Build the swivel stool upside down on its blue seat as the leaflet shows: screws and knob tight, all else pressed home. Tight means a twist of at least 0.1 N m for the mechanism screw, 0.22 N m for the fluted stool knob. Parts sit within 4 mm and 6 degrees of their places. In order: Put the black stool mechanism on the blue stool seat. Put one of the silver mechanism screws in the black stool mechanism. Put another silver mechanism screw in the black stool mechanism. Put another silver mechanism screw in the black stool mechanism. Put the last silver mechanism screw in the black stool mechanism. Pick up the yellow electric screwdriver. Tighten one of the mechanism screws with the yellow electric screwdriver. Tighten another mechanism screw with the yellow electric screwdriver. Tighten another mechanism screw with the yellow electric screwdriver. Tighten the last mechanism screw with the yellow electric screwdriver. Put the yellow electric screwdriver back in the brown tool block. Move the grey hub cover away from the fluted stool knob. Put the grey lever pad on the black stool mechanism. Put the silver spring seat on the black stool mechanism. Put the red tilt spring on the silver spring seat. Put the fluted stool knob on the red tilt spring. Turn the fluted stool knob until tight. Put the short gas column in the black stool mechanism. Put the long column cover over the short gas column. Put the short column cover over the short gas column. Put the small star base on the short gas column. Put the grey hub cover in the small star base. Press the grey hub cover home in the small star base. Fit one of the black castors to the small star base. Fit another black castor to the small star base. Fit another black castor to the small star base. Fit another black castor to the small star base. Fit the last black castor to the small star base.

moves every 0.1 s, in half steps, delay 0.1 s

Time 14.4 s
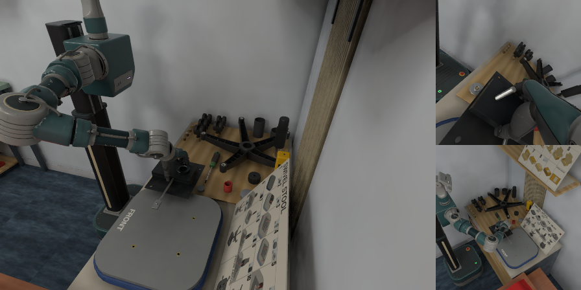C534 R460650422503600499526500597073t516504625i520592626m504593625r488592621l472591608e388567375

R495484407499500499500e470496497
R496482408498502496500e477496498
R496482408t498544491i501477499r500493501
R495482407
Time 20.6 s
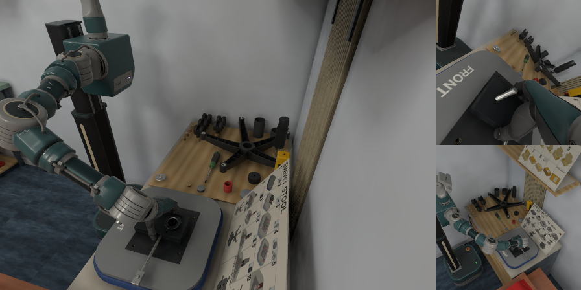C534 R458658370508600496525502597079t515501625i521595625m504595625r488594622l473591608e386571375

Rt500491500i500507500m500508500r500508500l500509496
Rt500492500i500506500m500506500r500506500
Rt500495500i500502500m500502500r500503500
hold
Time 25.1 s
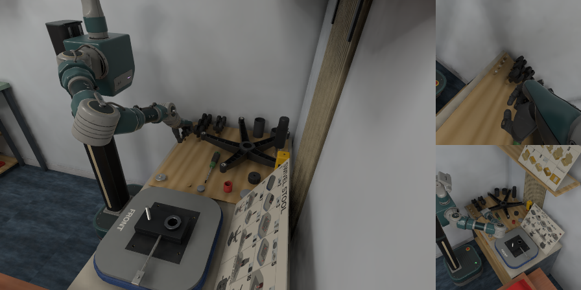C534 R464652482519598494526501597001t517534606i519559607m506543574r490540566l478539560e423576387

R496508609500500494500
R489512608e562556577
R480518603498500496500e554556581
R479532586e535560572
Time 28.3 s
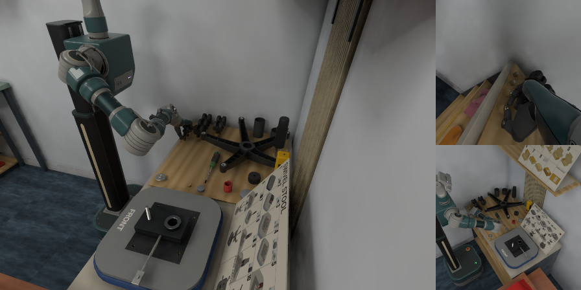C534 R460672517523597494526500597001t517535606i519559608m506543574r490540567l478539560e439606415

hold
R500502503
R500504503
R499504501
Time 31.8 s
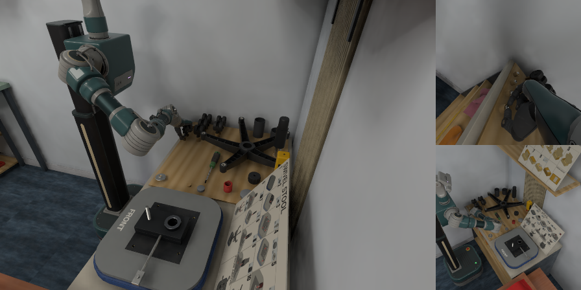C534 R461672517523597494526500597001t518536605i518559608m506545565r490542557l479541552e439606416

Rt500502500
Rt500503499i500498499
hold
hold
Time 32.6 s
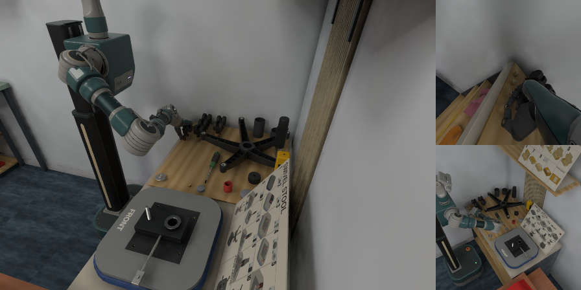C534 R461672516523597494526499597000t518536606i519557607m506544564r490542557l479541552e439606415

R499490501
R499478501
R499472501
R499470501
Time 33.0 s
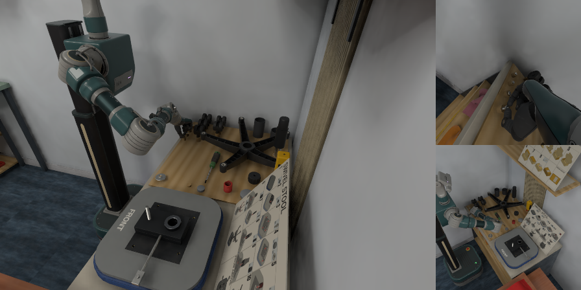C534 R461670516523597494526499597000t518536606i519557607m506544564r490542557l479541552e440605415

R499466499
R500462494499502499500
R500456482500506500500
R502450467500510500500
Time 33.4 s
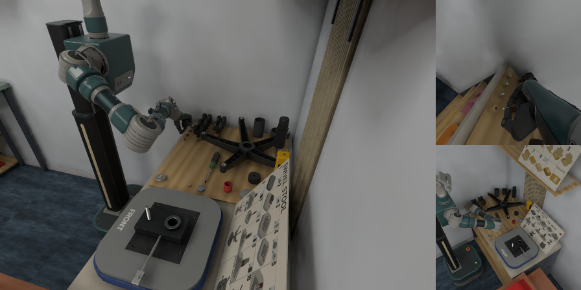C534 R461662515524597494527500596000t518536606i519557607m506544564r490542557l479541552e441601414

R505454440500516500500
R507460417501524501500e456462429
R509466403501528501500
R509468400501528501500
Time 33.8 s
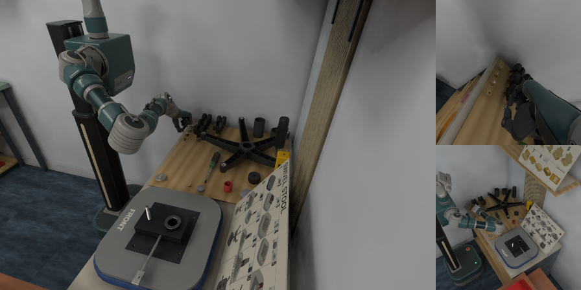C534 R462652500522597492540499592000t518536606i519557607m506544564r490542557l479541552e435594403

R510470399501528501500
R508472398501530501500
R510476396500530500500
R510480396500528503500e415454448
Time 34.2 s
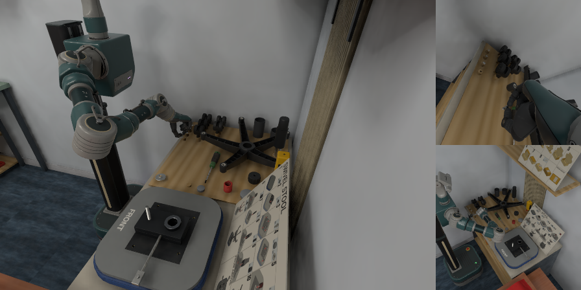C534 R464646478519597489559498581000t518536606i519557607m506544564r490542557l479541552e419587387

R510482396500528503500e415454457
R511484395501530501500e412460464
R508488395501530501500t500504498
R510492393500530500500
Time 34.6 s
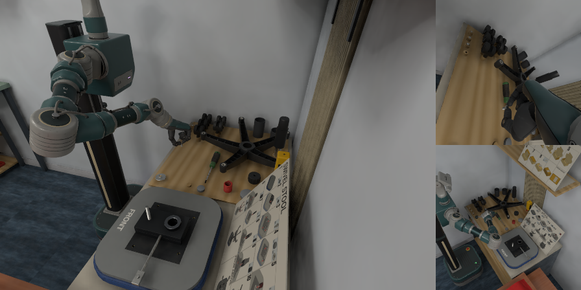C534 R466643455515598486575498566000t518536606i519557607m506544564r490542557l479541552e400578378

R511496395500528500500
R511498395501528501500
R510498393501528501500
R510498393500530500500
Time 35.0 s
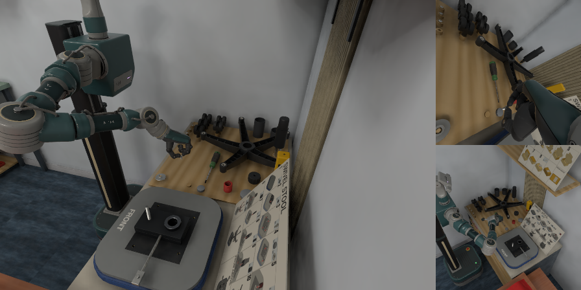C534 R468642432511598485587498549000t517536606i518557608m506544564r490542557l479541552e384573375

R510498393500530500500
R508500395501528501500
R508502395501528501500
R510502393500530500500
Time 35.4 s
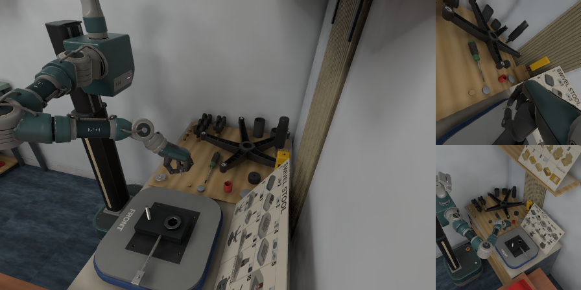C534 R470642411507598484595498532000t517537606i518557608m506544564r490542557l479541552e374570374

R510504393500530500500
R510506393500528500500
R511506395500528500500
R511506395501530501500
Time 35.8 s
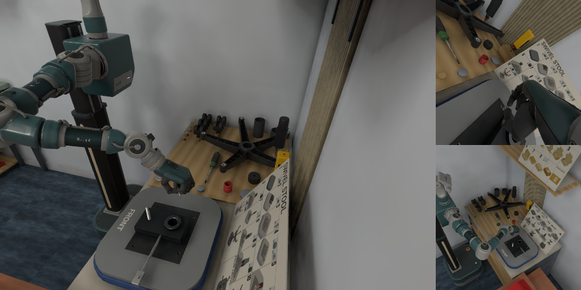C534 R472644385503599484600498508000t517537606i518557608m506544564r490542557l479541552e370569375

R508508395501530501500e514496496
R508510395500528500500
R510508396500528500500
R507518405500526500500
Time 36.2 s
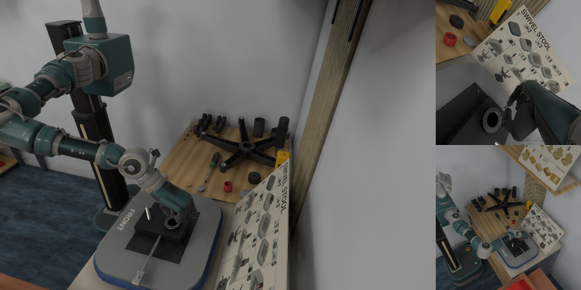C534 R475646362499599485599499487000t517537606i518557608m506544564r490542557l479541552e373569374

R506534430500520500500
R503550460499512501500
R501552484
R499542499
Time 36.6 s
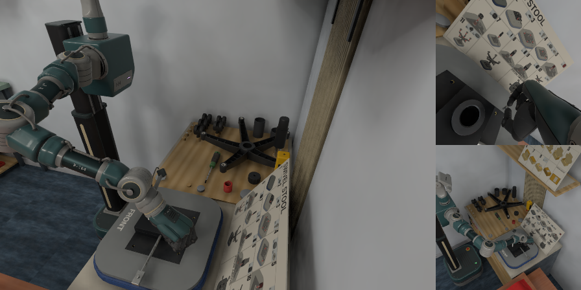C534 R476653349496599486597501475000t517537606i518557608m506544564r490542557l479541552e379572374

R497522503499500499500
hold
hold
hold
hold
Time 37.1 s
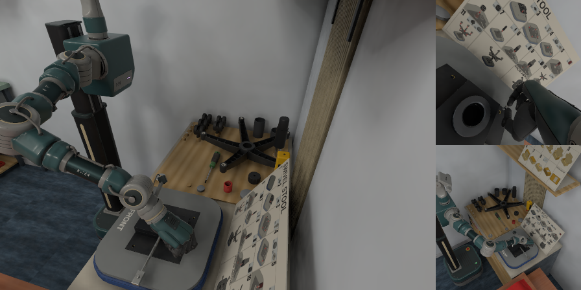C534 R476659348496599485597500474000t517537606i518557608m506544564r490542557l479541552e381573375

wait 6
R499498504
hold
hold
hold
R497500503
R493502502
R492506500
R492508500501500501500
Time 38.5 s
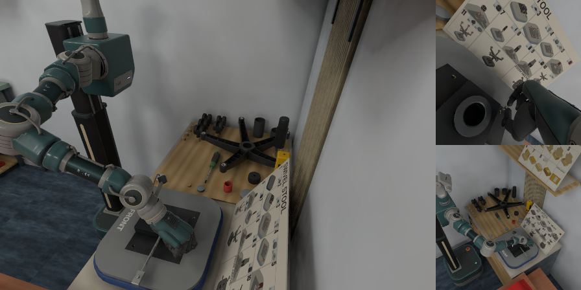C534 R475659348496599485597500474000t517537606i518557608m506544564r490542557l479541552e381573375

R495506503
R497504503
R497502503
R497502503
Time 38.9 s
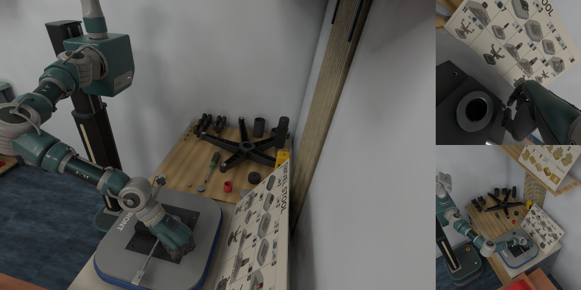C534 R474661348495599486597501474000t517537606i518557608m506544564r490542557l479541552e381574375

R499502504t501504498i500498500
R499502504
R497502503
R497502503i501496498
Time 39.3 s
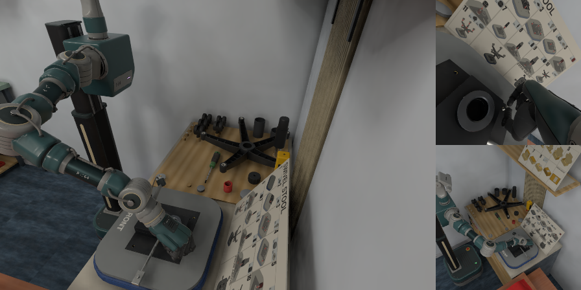C534 R474661348495599486597501474000t518537605i518557608m506544564r490542557l479541552e381574375

R497504503
R497506503
R497498503
R497496503
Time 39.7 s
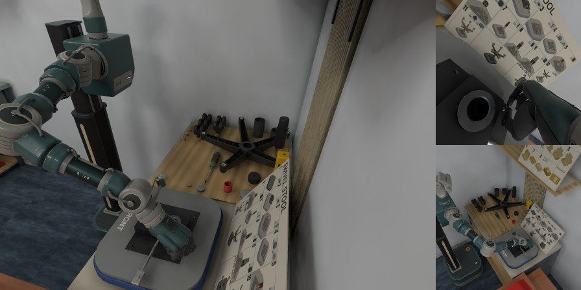C534 R474662348496599486597501474000t518538605i518558609m506544564r490542557l479541552e381574375

hold
hold
hold
hold
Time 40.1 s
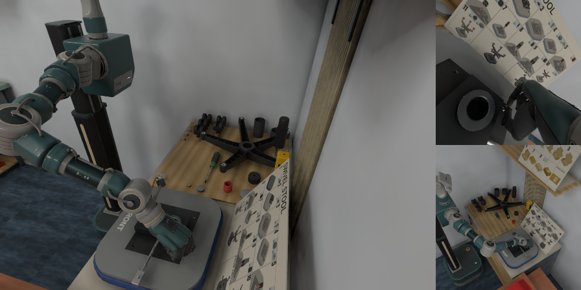C534 R474662348495599486597501474000t518538605i518558609m506544564r490542557l479541552e381574375

R499490504
R499484504
R497486503
hold
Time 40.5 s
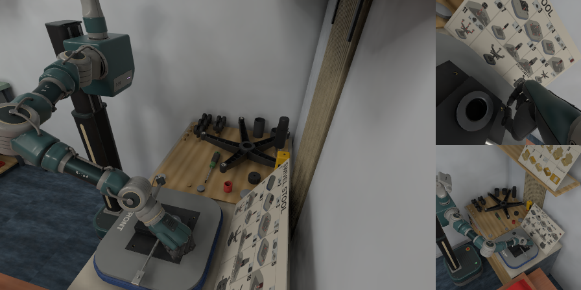C534 R474660348495599486597501474000t518538605i518558609m506544564r490542557l479541552e380574375

Rt501502500i501495497
hold
hold
hold
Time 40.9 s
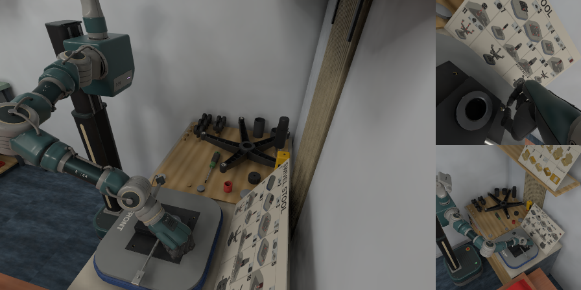C534 R474660348495599486597501474000t519537606i519557608m506544564r490542557l479541552e380574375

hold
R500500503
R502504504
R500508506t499504498
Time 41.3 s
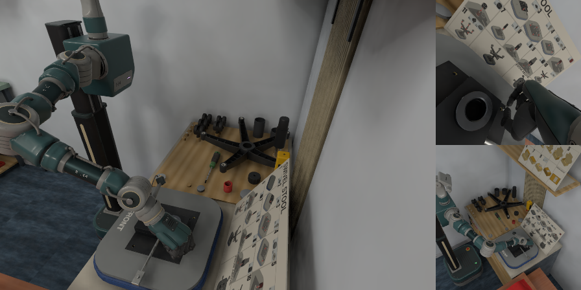C534 R474660348495599486597501474000t519537606i519557608m506544564r490542557l479541552e380574375

R499506504
R499504504500502497500
R499502504
R497502503500500500500
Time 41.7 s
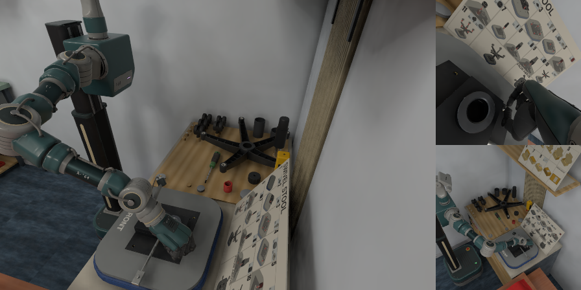C534 R474662348496599486596500474000t518537606i519557608m506544564r490542557l479541552e381574375

R499502501
R500502503
R499502504
hold
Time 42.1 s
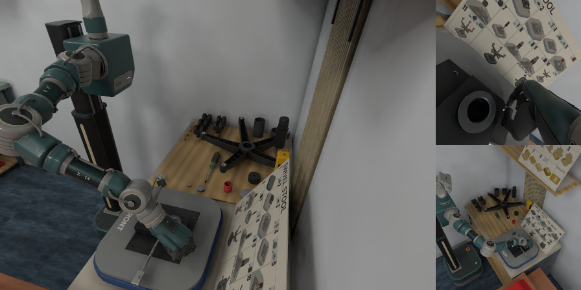C534 R474662348496599486597500474000t518537606i519557608m506544564r490542557l479541552e381574375

R497502503
hold
R499502501
R499502501
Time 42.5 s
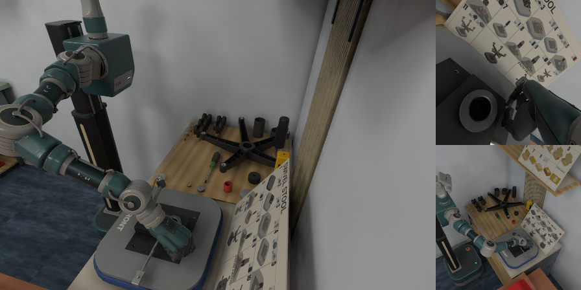C534 R474663348496599486597500474000t517536607i519556608m506544564r490542557l479541552e381575375

R499498504
hold
R500498503
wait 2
Rt502505497
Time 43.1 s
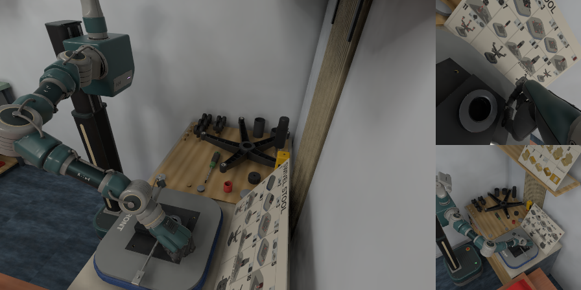C534 R474663348496599486597500474000t518536606i519556608m506544564r490542557l479541552e381575375

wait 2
R497500503
hold
R497502503499500501500
hold
R497498503500500500500
hold
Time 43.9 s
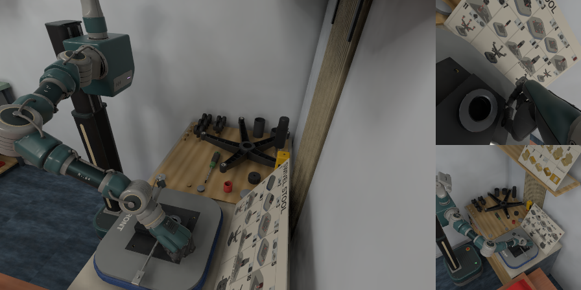C534 R474663348496599486597501474000t518536606i519556608m506544564r490542557l479541552e381575375

hold
Ri500497499
hold
hold
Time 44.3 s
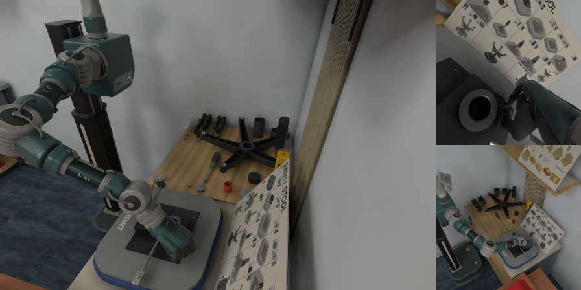C534 R474663348496599486597500474000t518536606i519557608m506544564r490542557l479541552e381575375

R500494503
R500492503
R500490506
hold
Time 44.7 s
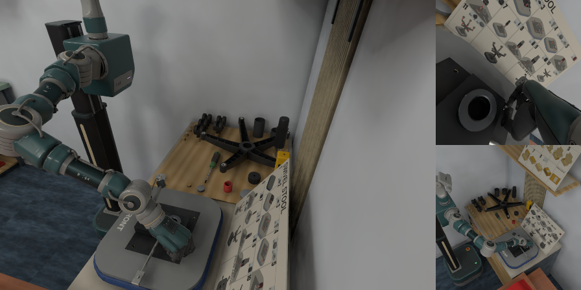C534 R474663348496599486597501474000t519538605i519556608m506544564r490542557l479541552e381575375

R497496506499500501500t499501500i501497499
hold
R500498503500500500500t498501503i500497501m500499510r500498509l500498508
Rt499502502
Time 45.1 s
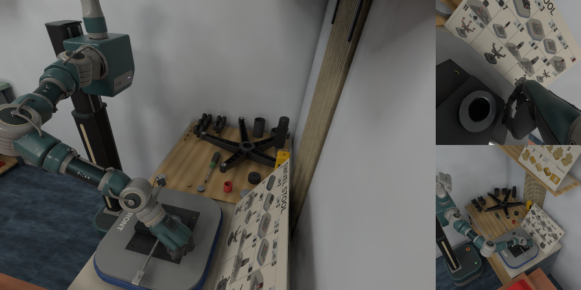C534 R474662348495599486597501474000t518540605i520553607m506544565r490542558l479541552e381574375

hold
Rt500501499i500497498l500500501
Rt500504497i501494496m500500498r500501498l501501498
Rm500500497r500500497
Ri501495497m500500497r500500497l501500497
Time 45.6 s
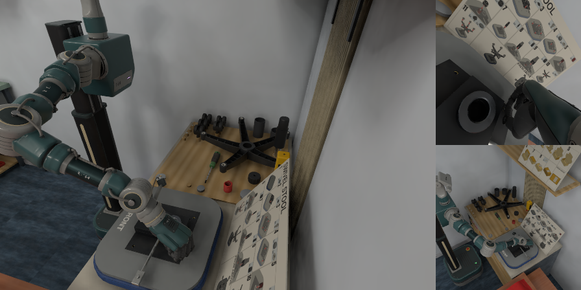C534 R474662348495599486597501474000t518541606i519552608m507543573r490540565l479540558e381574375

Rm500500497r500500497l500500498
Rm500500497r500500497l500500498
Rm500500497r500500497l500500498
R497496503l500500498
R497486503t500501499i500499498m500500501r499500500l501500500
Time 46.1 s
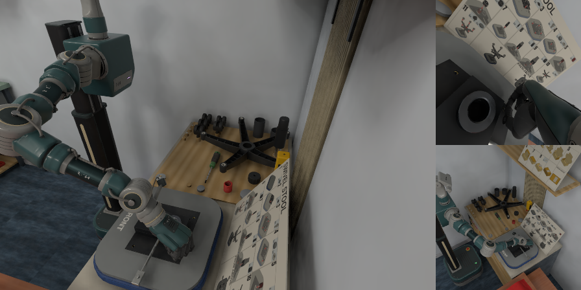C534 R474662348495599486597501474000t518541606i519552608m507543568r491540561l479540555e381574375

R497476503t500497500i500504499m500500502r499501504l500500503
R499480504t500494501i499507500r500500504l500499504
Rt500494501m500500502r500499503l500499504
Rm500500502r500500502l500500502
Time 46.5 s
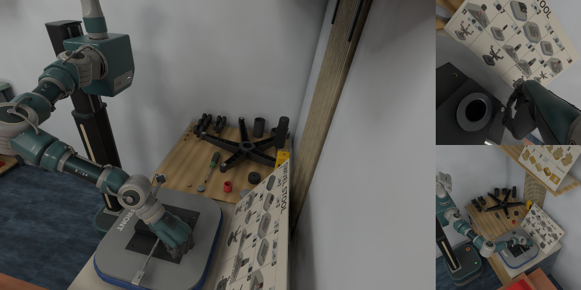C534 R474659348495599486597501474000t517538606i519556607m507543570r490540563l479539557e380573375

Rm500500502r500500502
Rm499500502
Rm499500502
Rm500500502
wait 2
R497478519499494499500
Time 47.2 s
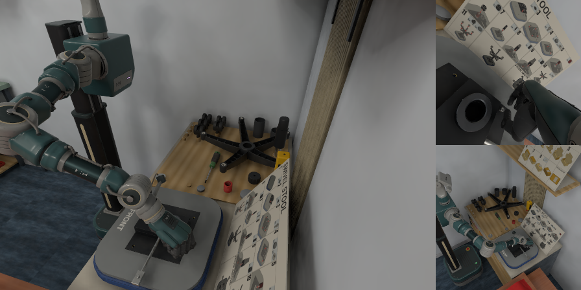C534 R474659348495599486597501474002t517534607i518559608m506543573r490540566l478539559e380573374

R496458537499488499500
R495438560499480499500
R493434577500476500500
R492436590499472499500
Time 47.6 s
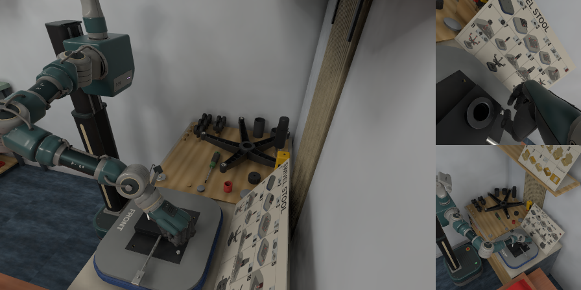C534 R474653353497599485598500480002t517534607i518559608m507543574r490540566l478539559e375571374

R491444597499470499500
R492456602500470500500
R492466608500472500500
R492478614499472499500
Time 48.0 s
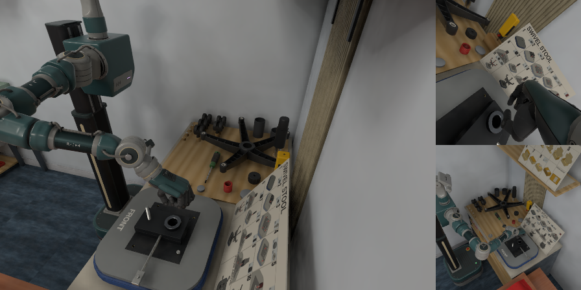C534 R472639374502599484600499503002t517534607i518559608m507543574r490540566l478539559e369568375

R491488615499472499500
R491496615500474500500
R491500612500474500500
R491500612499474499500
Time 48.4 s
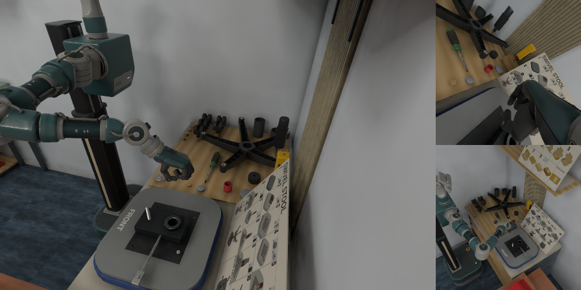C534 R471636398506598483597498523002t517534607i518559608m507543574r490540566l478539559e369568375

R489500614499474499500e534506498
R491500615499474501500e545504497
R492500614499474499500
R491502612499474499500
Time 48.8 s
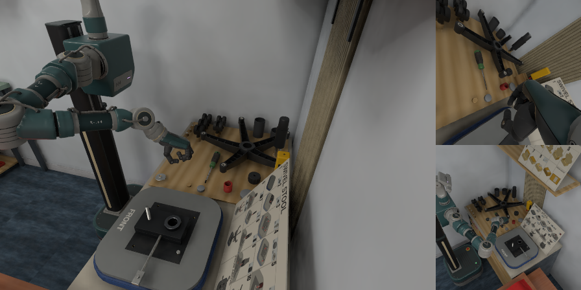C534 R470636422509598483591498541002t517534607i518559608m507543574r490540566l478539559e377570374

R489504614499472499500
R489508614500472500500
R491510612499474499500
R491514612499474499500e585528522
